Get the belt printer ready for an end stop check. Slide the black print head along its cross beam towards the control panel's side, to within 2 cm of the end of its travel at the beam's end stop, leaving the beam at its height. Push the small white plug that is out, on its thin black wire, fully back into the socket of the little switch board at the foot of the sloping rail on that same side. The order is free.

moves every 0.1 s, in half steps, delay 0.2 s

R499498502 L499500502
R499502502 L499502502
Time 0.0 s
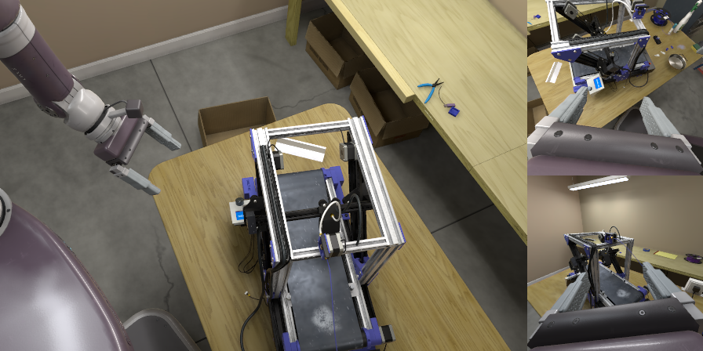C561 R506702268553507584583478449094e490634198 L459687359566573482472502404094e409579355

R497512500e500514500 L499512502e500514500
R498526499e498528499 L497526500e498528499
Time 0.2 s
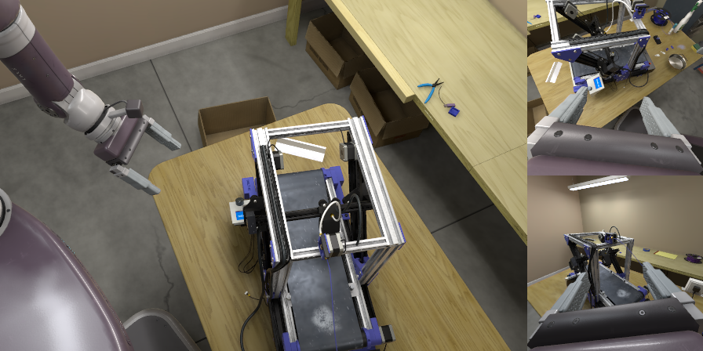C561 R506703268553507584583478449094e490635198 L459688359566573482472502404094e410579355

R500538500e500540500 L498540499e500540500
R499548502e502550501 L500548500e504548505
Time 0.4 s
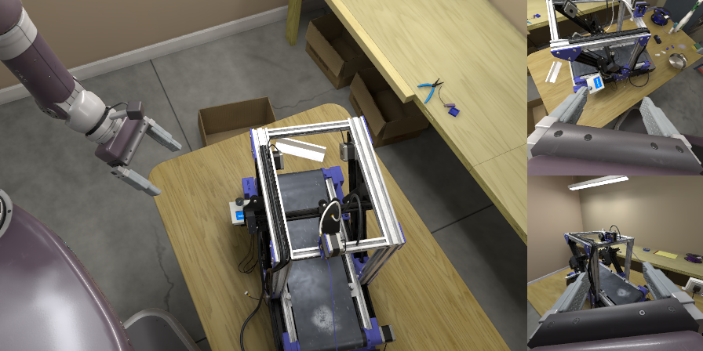C561 R506706268553507584583478449094e490638198 L459691359566573482472502404094e410582355

R499552502e500552500 L499552502e504550505
R499548502e500550500 L499548502e500548503
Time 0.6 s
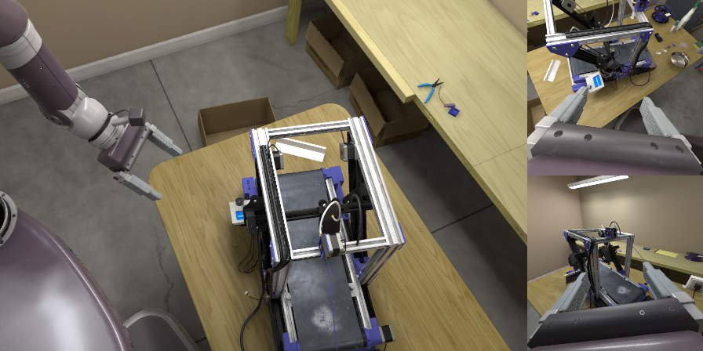C561 R506711268553507584583478449094e490643198 L459696359566573482472502404094e410587356

R499542502e500544500 L497542500e498544499
R497542500e500542500 L497542500e500544500
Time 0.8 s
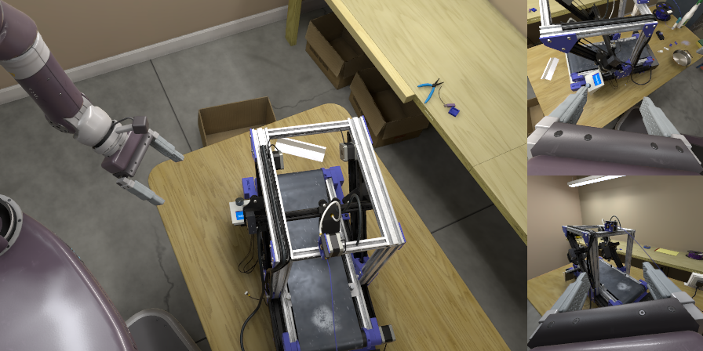C561 R506715268553507584583478449094e490646198 L459700359566573482472502404094e410590356

R498542499e500542500 L497544500e500544500
R500542500e500544500 L500544500e500544500
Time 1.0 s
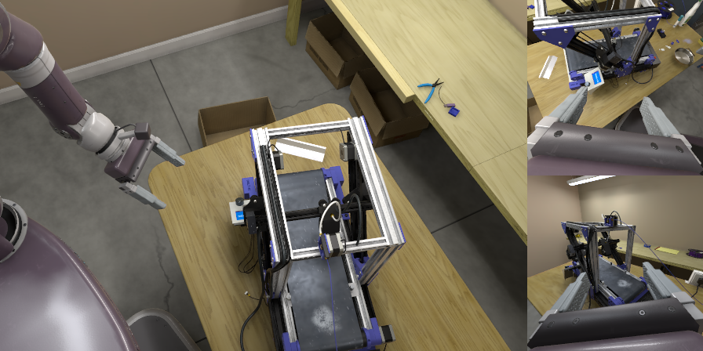C561 R506721268553507584583478449094e490653198 L458706359566573482472502404094e410597356

R499542502e500542500 L500542500e500544497
R499542502e500544500 L499542502e498544499
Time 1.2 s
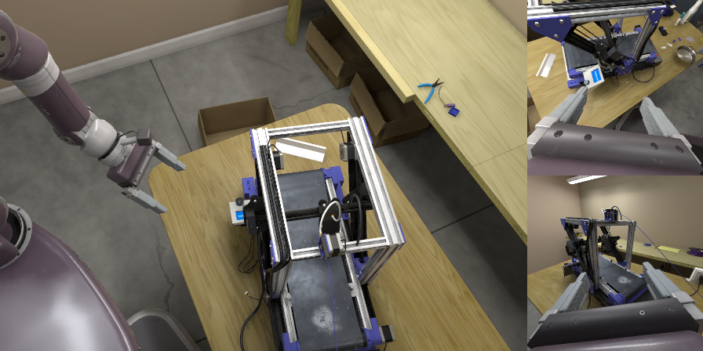C561 R506726268553507584583478449094e490658198 L459711359566573482472502404094e410602356

R497540500e500542500 L497542500e498544499
R497538500e500540500 L497538500e497540498
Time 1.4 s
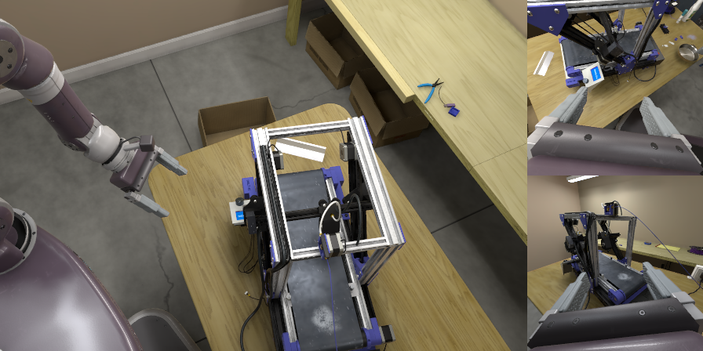C561 R506731268553507584583478449094e490663198 L459716359566573482472502404094e410607356

R500530500e500532500 L499530502e495534494
R500518500e500518500 L499518502e496520495
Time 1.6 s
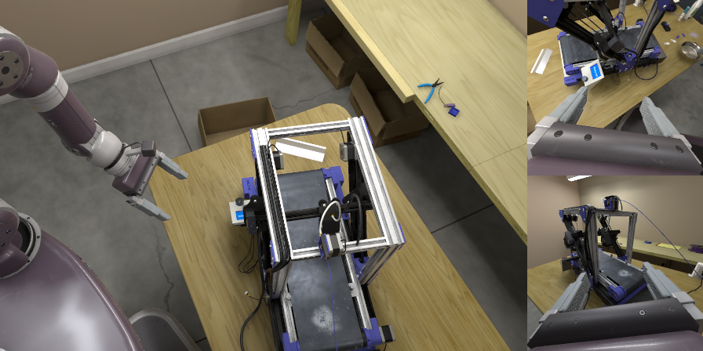C561 R506735268553507584583478449094e490667198 L458720359566573482472502404094e410612356

hold
hold
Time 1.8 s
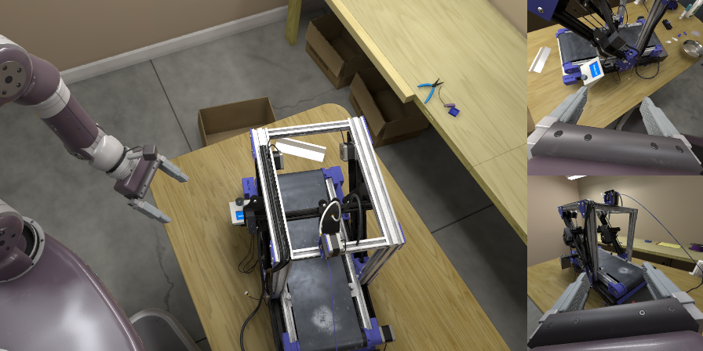C561 R506737268553507584583478449094e490669198 L459722359566573482472502404094e409614355

hold
L498502499500502500500
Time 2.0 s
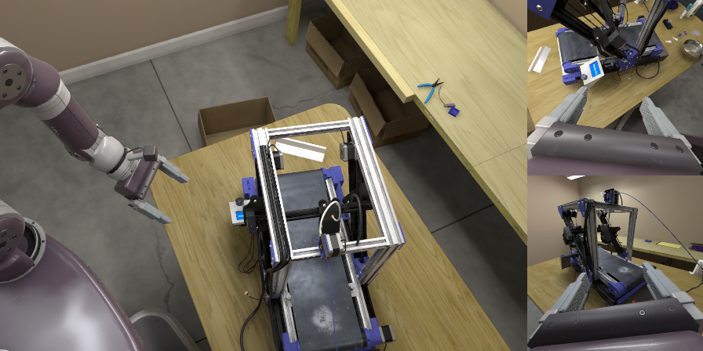C561 R506737268553507584583478449094e490669198 L458722359566573482472502404094e409614355

L494508491502510504500
L487516480504520508500
L479526474508530513500
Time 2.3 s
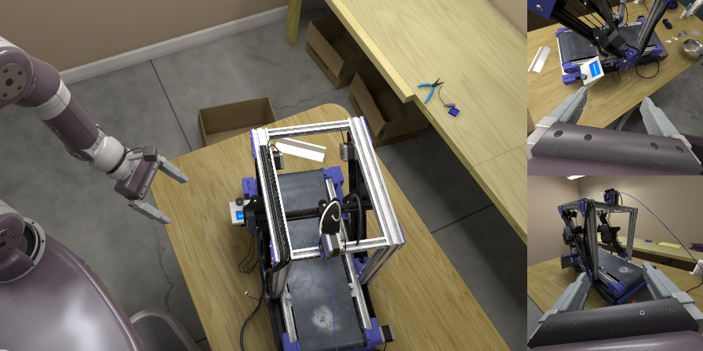C561 R506737268553507584583478449094e490669198 L458723359566573482471502404094e410614355

L471534469510542517500
L462540467514552521500
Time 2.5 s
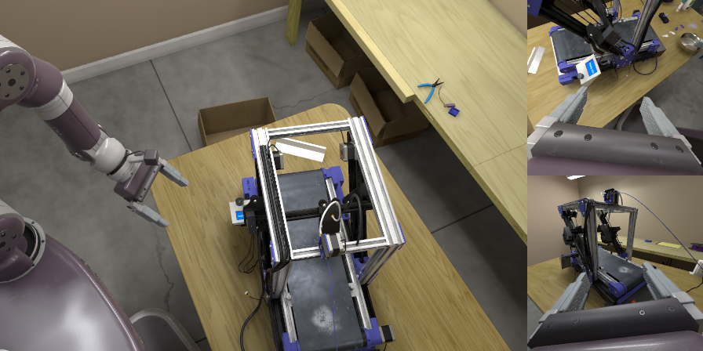C561 R506737268553507584583478449094e490669198 L457725356561576477462503408094e411615356

L453546473519562522500e527512500
L447550481524572521500e528518499
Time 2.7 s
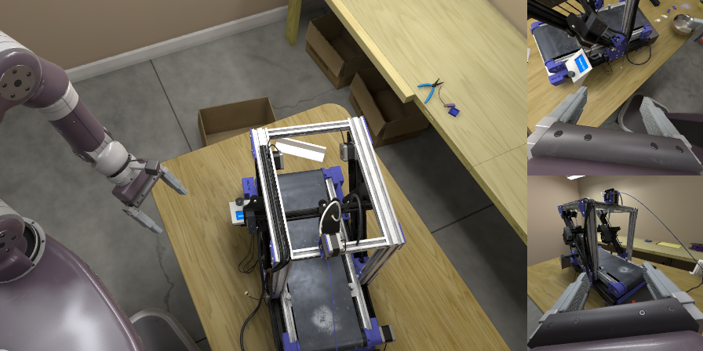C561 R506737268553507584583478449094e490669198 L454729352551581471447504416094e414616356

L446550495530580520500e534520498
L452550514534588518500e541520498
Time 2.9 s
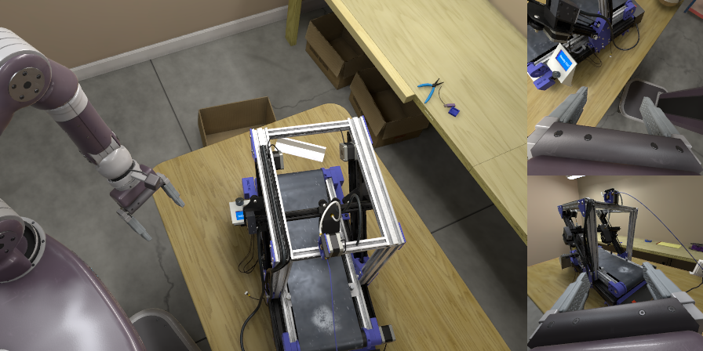C561 R506738268553507584583478449094e490669198 L449734349537587467427505431094e417618356

L466550532538594513500e545522496
L485546544540600507500e548524493
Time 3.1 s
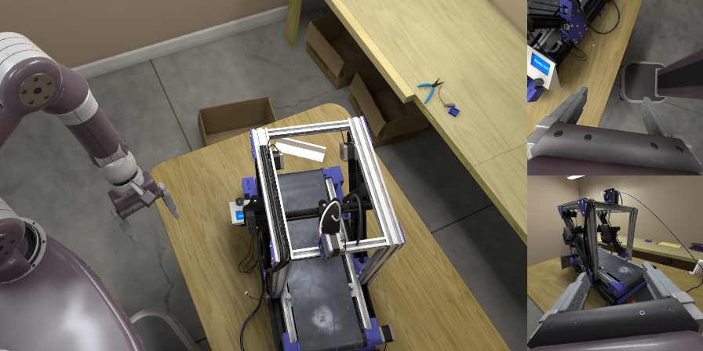C561 R506737268554507584583478449094e490669198 L443740349520593469410505458094e421620356

L510542550542604501500e550526490
L540538550540606493500e551528485
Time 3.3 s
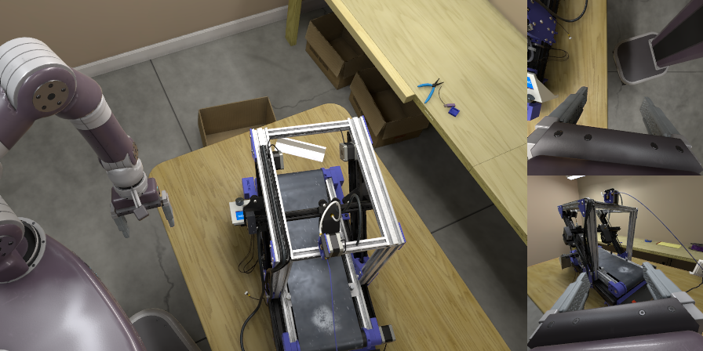C561 R506738268554507584583478449094e490669198 L440745353506597477400505493094e426623356

L566534539536608485500e549530481
L587528520531608478500e546528479
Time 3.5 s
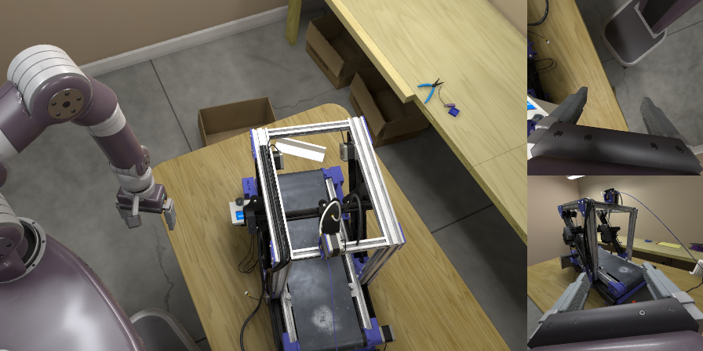C561 R506738268554507584583478449094e490669198 L442750359500600491405503532094e431626355

L602522496525606473500e545528476
L608518468517602470500
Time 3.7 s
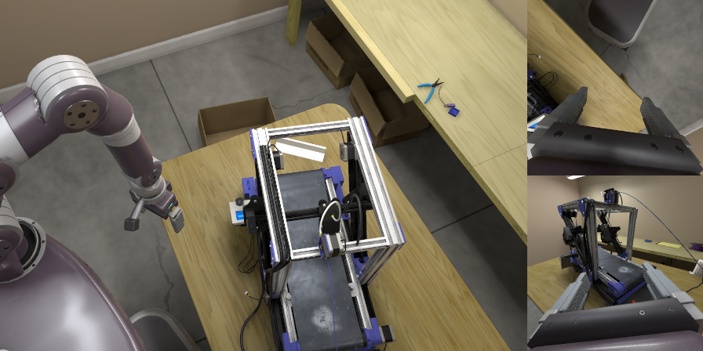C561 R506738268554507584583478449094e490669198 L448753362503600500419502559094e434627354

L603516442511598468500
L590512422505594469500
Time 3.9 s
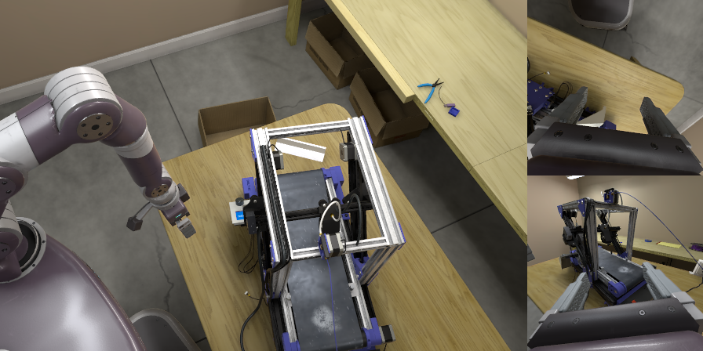C561 R506738268554507584583478449094e490669198 L461756361516598507457501590094e441632350

L574510408499586472500
L554506403493578475500
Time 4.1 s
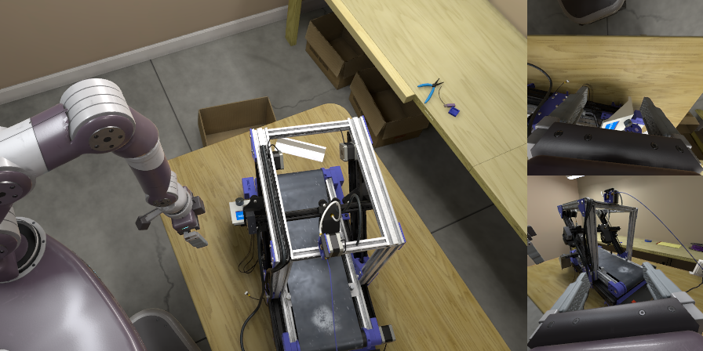C561 R506738268554507584583478449094e490669198 L472757354528596503492500600094e445635347

L535504406491568478500
L520502416490558483500
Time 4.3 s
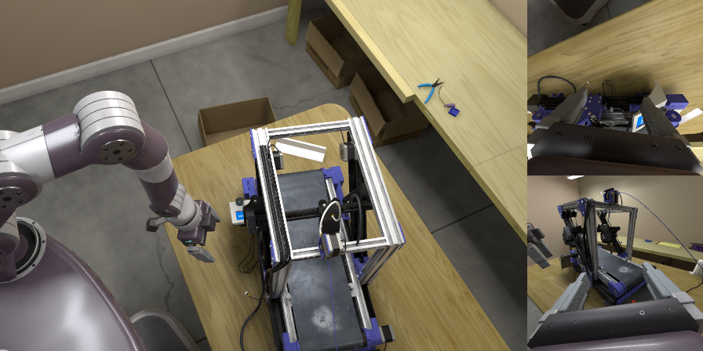C561 R506738268554507584583478449094e490669198 L480759344536593492523499597094e448638344

L510500430490546487500
L502500447492534491500
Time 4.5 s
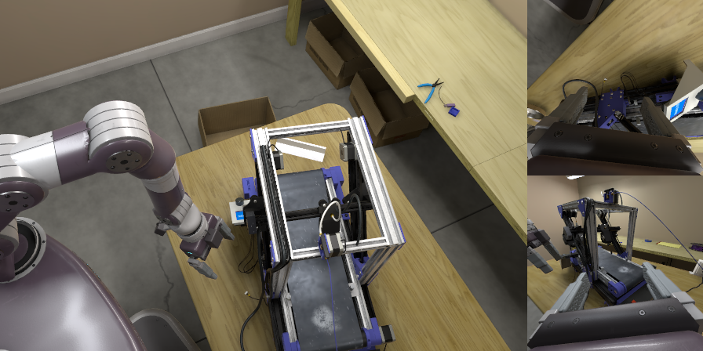C561 R506738268554507584583478449094e490669198 L483759337539591483541499591094e449639343

L501500466495520494500
L499498484497510498500
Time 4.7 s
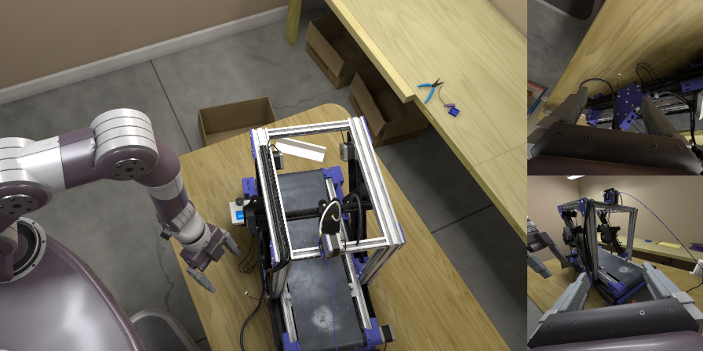C561 R506738268553507584583478449094e490669198 L485759327539588472559500581094e452641341

L498498496
hold
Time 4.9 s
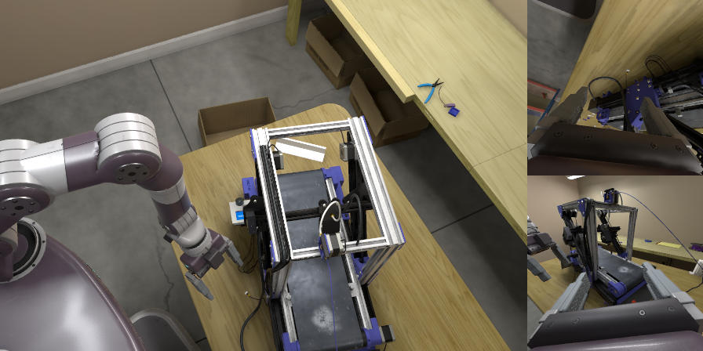C561 R506738268553507584583478449094e490669198 L485759325539587469563500577094e452641341

hold
hold
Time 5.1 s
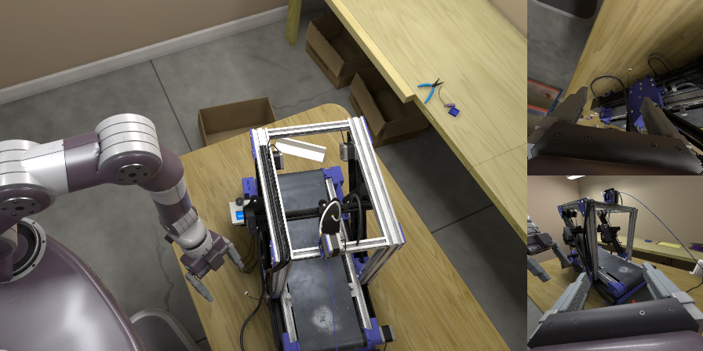C561 R506738268553507584583478449094e490669198 L485759324538587467564500576094e452641341

hold
hold
L496498502
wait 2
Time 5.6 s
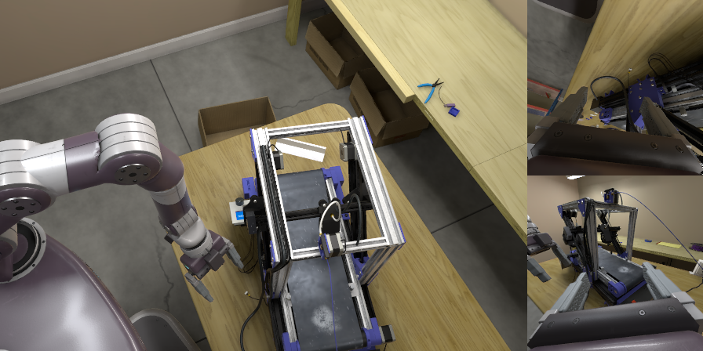C561 R506738268553507584583478449094e490669198 L485759324538587467564500577094e452641341

hold
L500508503501500498460
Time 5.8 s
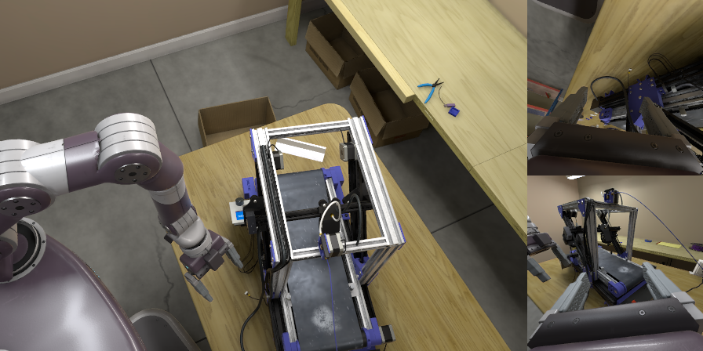C561 R506738268553507584583478449094e490669198 L485759324538586467564500577094e452641341

L504520505501498498460
L510536507500498500460
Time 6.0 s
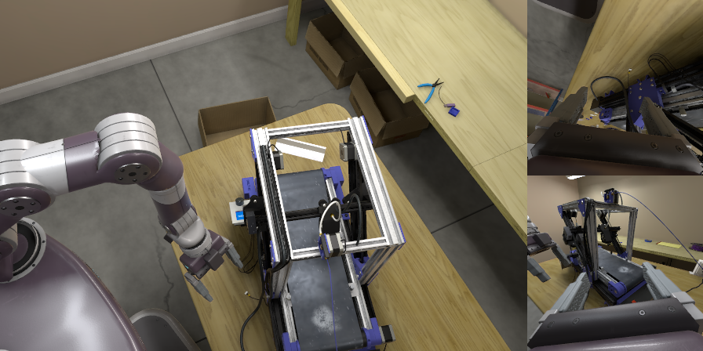C561 R506738268553507584583478449094e490669198 L485760324539586468564500577079e452642341

L514550511500498500468
L517558510500496500500
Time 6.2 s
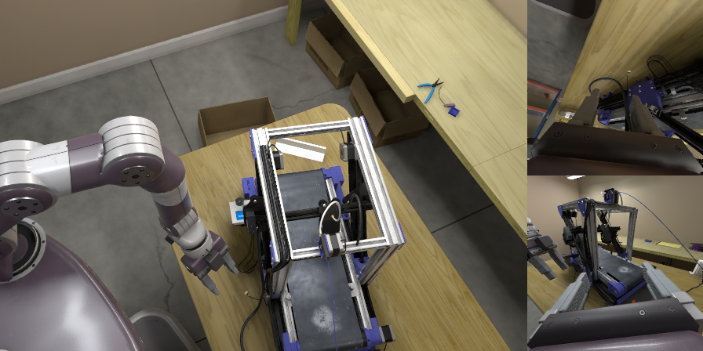C561 R506738268553507584583478449094e490669198 L486764325539586468564500577054e454646341

L520560510
L522556507500498500500
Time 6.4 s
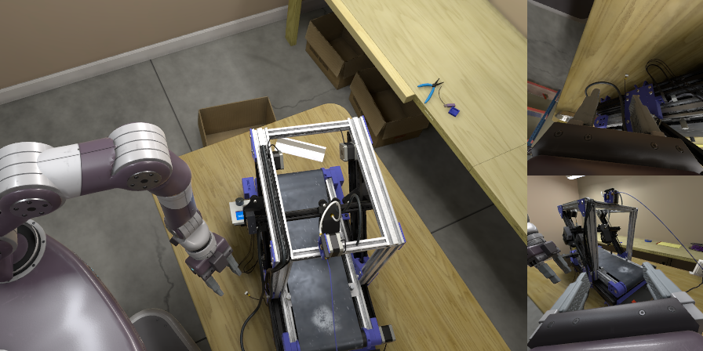C561 R506738268553507584583478449094e490669198 L488770326539587468563500578054e456652342

L526550502502498501500
L531540495
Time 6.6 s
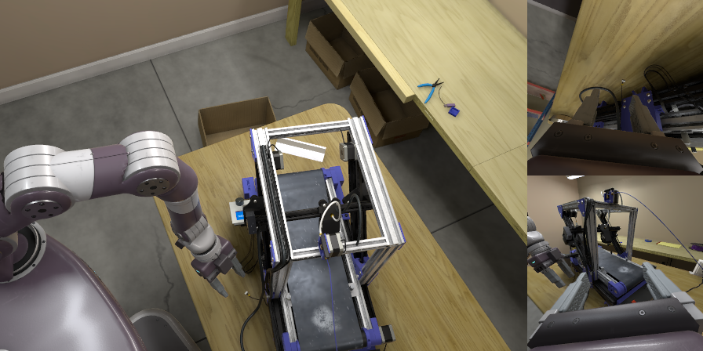C561 R506738268554507584583478449094e490669198 L491777327539587468562501578024e458659343

L530534493
L524524495
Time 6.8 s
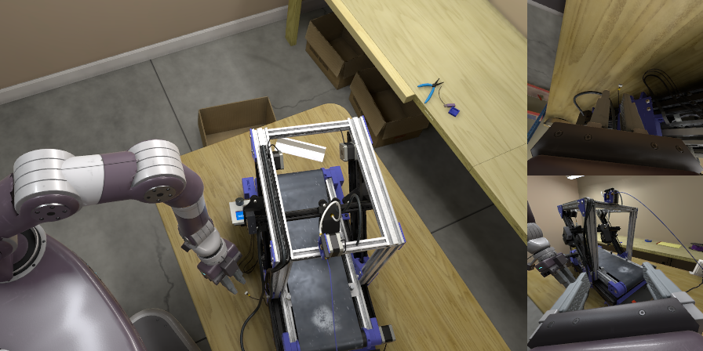C561 R506738268554507584583478449094e490669198 L494781326538587469562501578022e459663342

L512514497
L506504499
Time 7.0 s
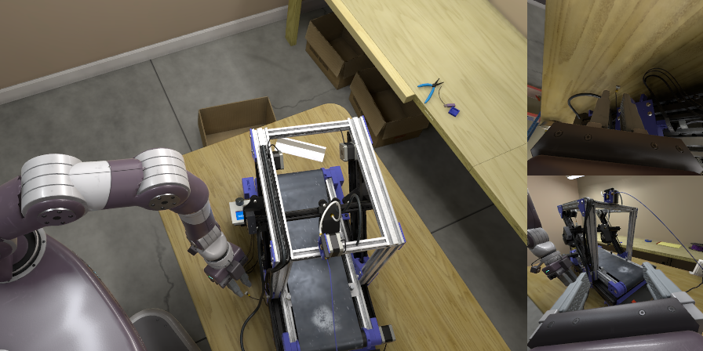C561 R506738268554507584583478449094e490669198 L496784326538587469562501578022e460665341

hold
hold
